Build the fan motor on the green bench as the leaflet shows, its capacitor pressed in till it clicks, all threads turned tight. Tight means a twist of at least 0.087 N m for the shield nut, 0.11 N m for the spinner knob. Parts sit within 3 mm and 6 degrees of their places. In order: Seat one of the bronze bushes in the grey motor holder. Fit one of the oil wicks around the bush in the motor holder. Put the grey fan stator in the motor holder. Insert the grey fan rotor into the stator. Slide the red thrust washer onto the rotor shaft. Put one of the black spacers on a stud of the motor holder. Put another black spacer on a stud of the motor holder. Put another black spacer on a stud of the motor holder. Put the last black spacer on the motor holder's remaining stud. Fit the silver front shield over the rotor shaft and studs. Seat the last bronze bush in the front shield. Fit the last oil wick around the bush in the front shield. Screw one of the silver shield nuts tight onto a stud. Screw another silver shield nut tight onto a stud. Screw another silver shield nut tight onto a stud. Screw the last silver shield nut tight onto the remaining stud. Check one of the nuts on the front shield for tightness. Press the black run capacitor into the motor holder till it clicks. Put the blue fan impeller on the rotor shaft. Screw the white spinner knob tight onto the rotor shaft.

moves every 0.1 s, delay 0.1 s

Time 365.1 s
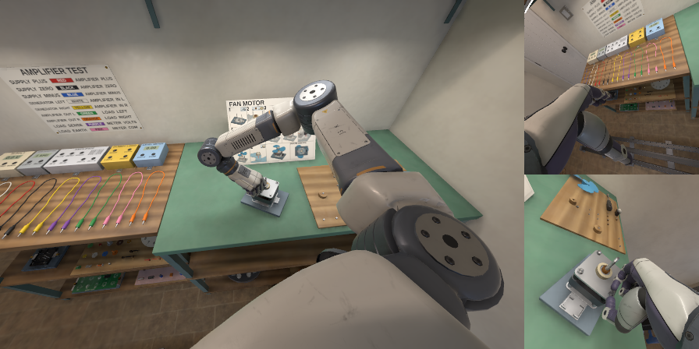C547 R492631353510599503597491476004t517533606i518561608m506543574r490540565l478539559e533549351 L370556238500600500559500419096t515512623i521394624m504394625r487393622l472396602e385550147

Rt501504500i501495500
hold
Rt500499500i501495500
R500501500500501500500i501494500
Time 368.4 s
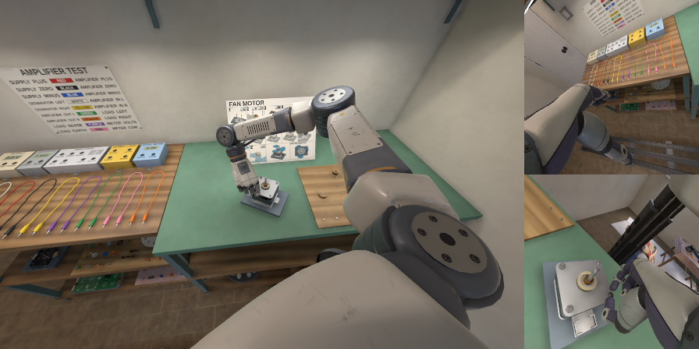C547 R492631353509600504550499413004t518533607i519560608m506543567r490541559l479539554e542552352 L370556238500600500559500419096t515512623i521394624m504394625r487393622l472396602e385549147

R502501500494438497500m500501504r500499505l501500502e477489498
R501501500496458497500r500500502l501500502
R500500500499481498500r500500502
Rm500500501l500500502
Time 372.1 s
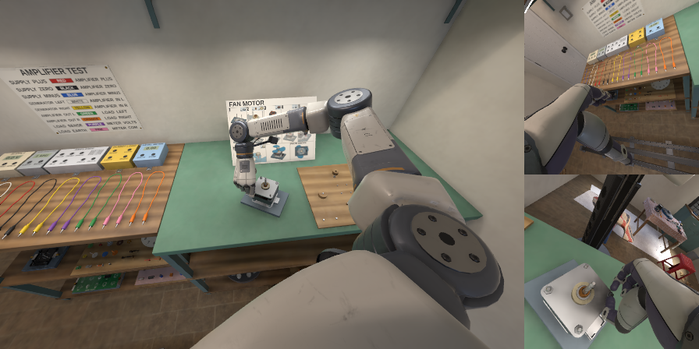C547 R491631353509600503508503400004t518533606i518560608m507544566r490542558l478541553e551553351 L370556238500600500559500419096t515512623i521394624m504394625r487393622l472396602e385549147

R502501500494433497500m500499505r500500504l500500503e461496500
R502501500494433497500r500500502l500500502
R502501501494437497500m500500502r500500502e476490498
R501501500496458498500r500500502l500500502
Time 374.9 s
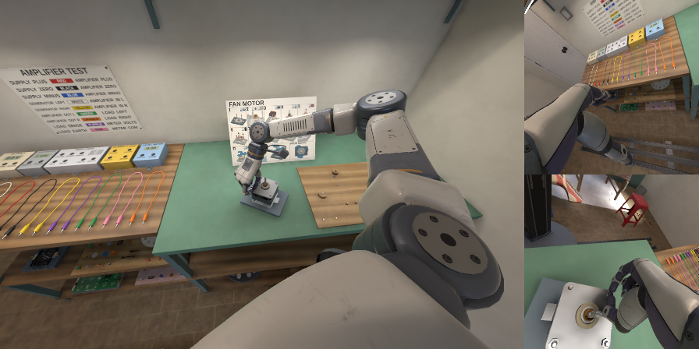C547 R491632354510599503433509426000t518535606i520556608m507544563r490541557l478541551e570552347 L370556238500600500559500419096t515512623i521394624m504394625r487393622l472396602e385549147

Rt501508496r500501499
Rt501506497i500494497
Rt500502499i500498499
R500501499500496500500t500499500i500501500r500499500
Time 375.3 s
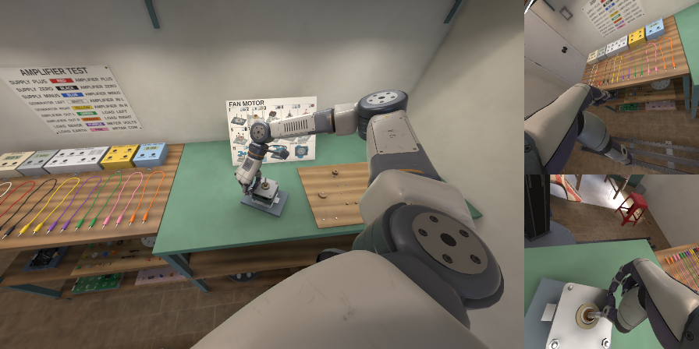C547 R491632354510599503433509426000t518535606i520556608m507545563r490542556l478542551e571552347 L370556238500600500559500419096t515512623i521394624m504394625r487393622l472396602e385549147

R500501499498481499500t500497501i500503500e483500506
R500500499497463499500t500497501
R500499499495447498500t500498500e453502512
R500498499494438498500i500503500m500500501r500500501l500500501
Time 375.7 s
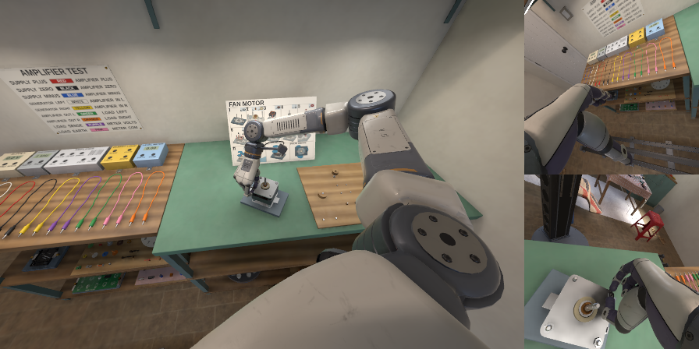C547 R491632353509599504458507409004t518532607i520558608m507545563r490541556l478542551e565553349 L370556238500600500559500419096t515512623i521394624m504394625r487393622l472396602e385549147

R500498499493433497500t500501499i499502500m500499505r500499502l500499504e442500508
R500499498494433497500t500501500m500498507r500499506l500499503
R501500499494433497500m500499509r500499504l501498505e452495502
R502501499494432497500l500500503
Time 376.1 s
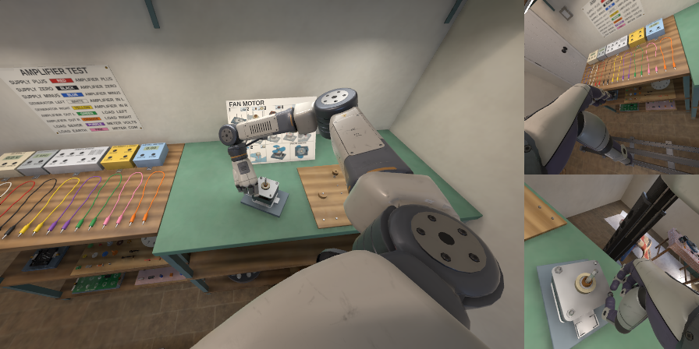C547 R492631353509600504541500409004t518533606i519560608m507543568r490540560l478541554e546553352 L370556238500600500559500419096t515512623i521394624m504394625r487393622l472396602e385549147

R502501501494433497500m499501504r499501504l500500503e469493499
R501501501494437497500l500500502
R501500501496457498500
R501500500498480499500m500500501r500500502
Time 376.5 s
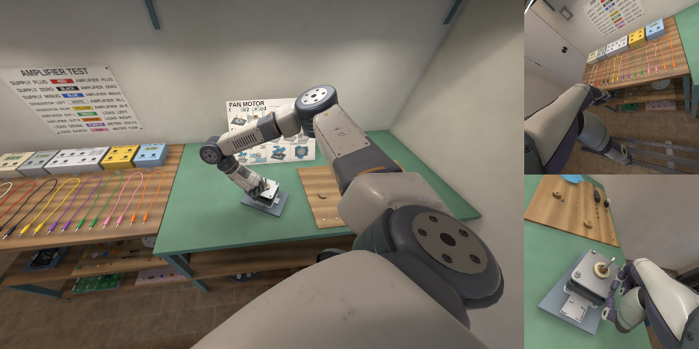C547 R492633353509600503595492470004t518533606i519560608m506544573r490541564l478540558e535552351 L370556238500600500559500419096t515512623i521394624m504394625r487393622l472396602e386549146

Rl501500501
hold
hold
Rt500505500i500495500l500499501
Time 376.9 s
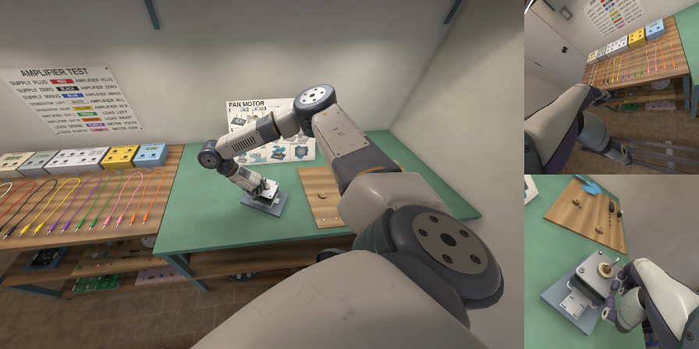C547 R492632353510599503597491478004t518533606i519560608m506543574r490541566l479540559e534552351 L370556238500600500559500419096t515512623i521394624m504394625r487393622l472396602e386549146

hold
Ri500495500r500499500
R500500500501501500500t500498500
R500501500501506500500t501501498i501497498l501500499
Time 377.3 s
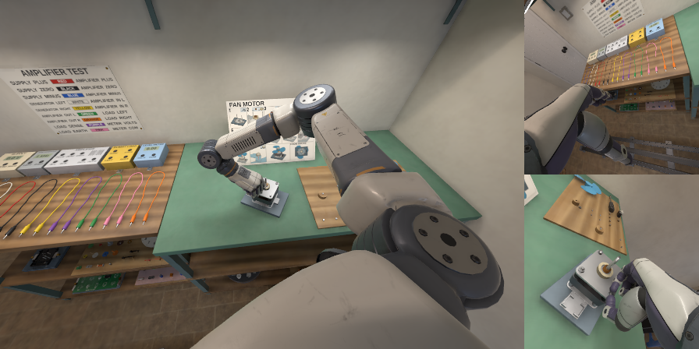C547 R492632353510599503597491478000t517536607i518557608m506543574r490540566l478539560e534551351 L370556238500600500559500419096t515512623i521394624m504394625r487393622l472396602e386549146

R500501500501514500500t501505496i501494496m500500497r500500497l501500497e501500500 Le501500500
R499501500502528501500t501508495i502492495
R498500500504541502500i501493496m500500497r500500497
R498500500506554502500t501508496i502492496m500500497r500500497l501501497e520507502
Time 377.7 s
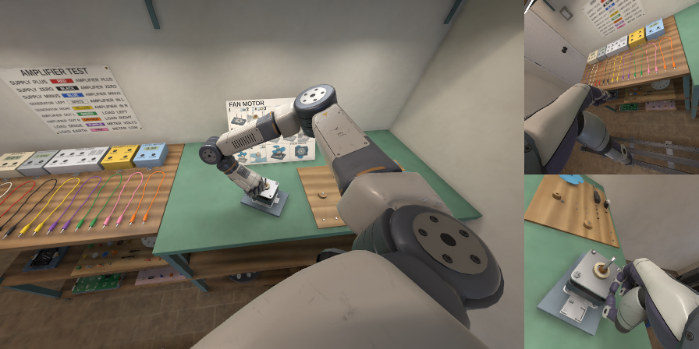C547 R492632353510599503589493455000t518535606i519556607m506544571r490540563l479539557e534552352 L370556238500600500559500419096t515512623i521394624m504394625r487393622l472396602e386549146

R498500501506561502500i501492496m500500497
R498500501506565502500m500500497r500500497e538502500
R499499502506566503500m500500497r500501497l500500498
R499499501507566503500e551496496
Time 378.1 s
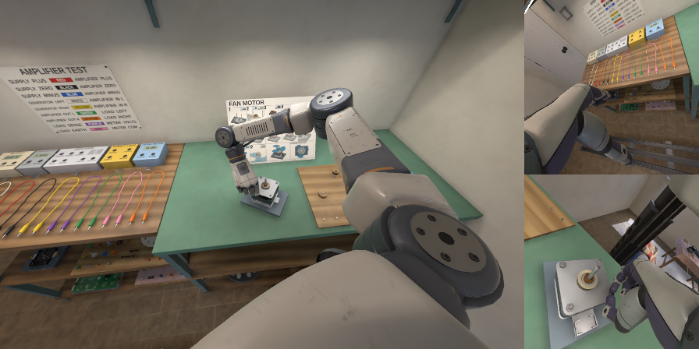C547 R492632353510599504531500405000t518536606i519555607m506544568r490540560l479540555e544554352 L370555238500600500559500419096t515512623i521394624m504394625r487393622l472396602e385549147

R499499501507565502500m500500497r500501497l500500498
R499499501506561502500
R499499501505553503500m500500497r500501498l500501498e548497489
R499499500503535502500
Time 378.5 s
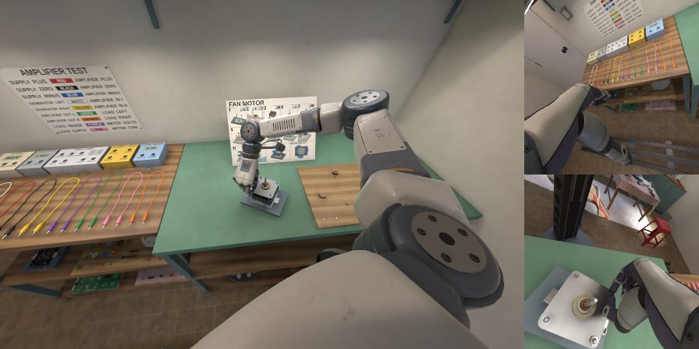C547 R491632353511599504451508413000t518536606i519555607m506544565r490541557l479540552e562553349 L370556238500600500559500419096t515512623i521394624m504394625r487393622l472396602e385549146

hold
R499499499500503501500m500501499r499501499l500501499
hold
hold
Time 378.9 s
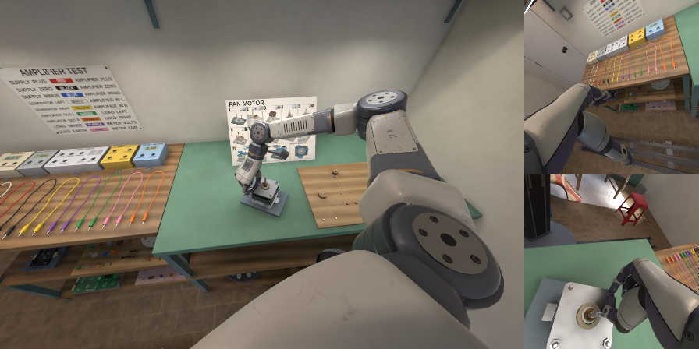C547 R491632354510599503433509426000t518535606i519555608m506544563r490542556l478541551e571552347 L370556238500600500559500419096t515512623i521394624m504394625r487393622l472396602e385549146

Rt500504498i501496498
R499499499500496499500t499500500i500499500m500499500r501500500l500499500
R499499499499481499500t500498500i500502500
R500500499497463498500t500496501i499503499e467502510
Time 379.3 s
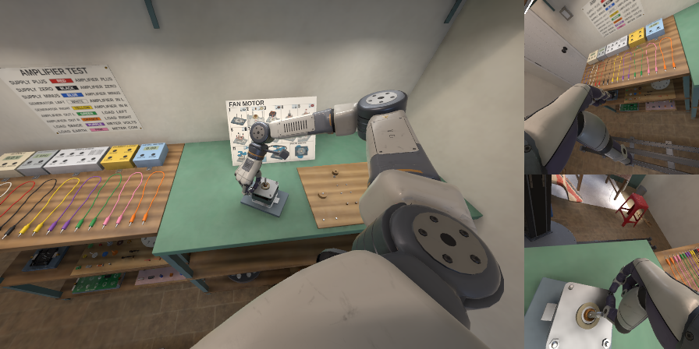C547 R491632353510599503435509424000t518535606i519555608m506544563r490542556l478541551e570552347 L370556238500600500559500419096t515512623i521394624m504394625r487393622l472396602e385549146

R500500498495446498500i500503499
R500499499494438498500t500498500e445502511
R500498499493434498500t500502499i500503500m500500504r499500503l501499502
R502499499493432497500t500502500m500499506r499499504l501499505e446498505
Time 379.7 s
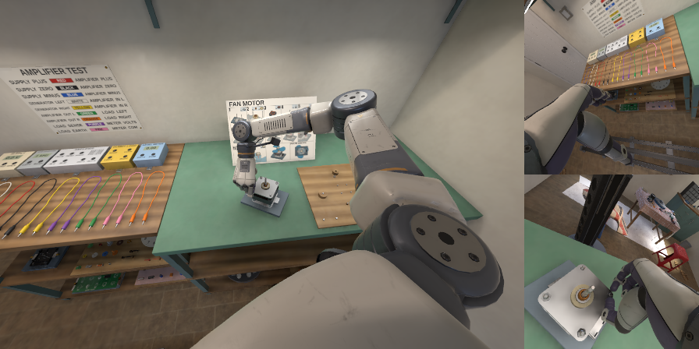C547 R491632353509600504498504400005t518531606i519558607m506544563r491542556l478541551e556554350 L370556238500600500559500419096t515512623i521394624m504394625r487393622l472396602e385549146

R502501498494433497500m500500508r500498508
R502501499494433497500m500500506e461494500
R502501500494433497500m500501505l500501503
R502501501495437497500m500500502r500500502l500500503e476490498
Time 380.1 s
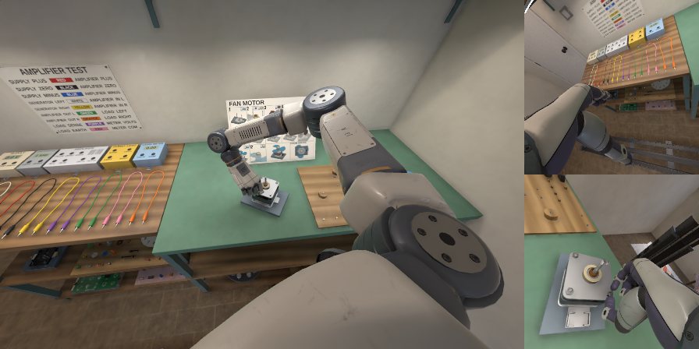C547 R492631353509600503575496434004t518533606i518561607m506543571r490540564l479540556e539553352 L370555238500600500559500419096t515512623i521394624m504394625r487393622l472396602e385549147

R502501501497457497500m500500502r500500502
R501500501499480498500m500500502
Rl500500501
hold
